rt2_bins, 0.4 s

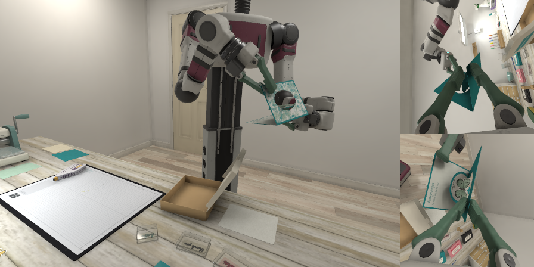R 471 -117 1107, 26 69 -67, 84 18 51, 0. L 395 -18 1029, 10 -98 18, 5 -17 -98, 13. Camera 938 -440 1128, -93 27 -26, 28 96 2

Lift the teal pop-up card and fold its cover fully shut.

0 128 128 128 128 128 128 255 128 128 129 128 131 130 254
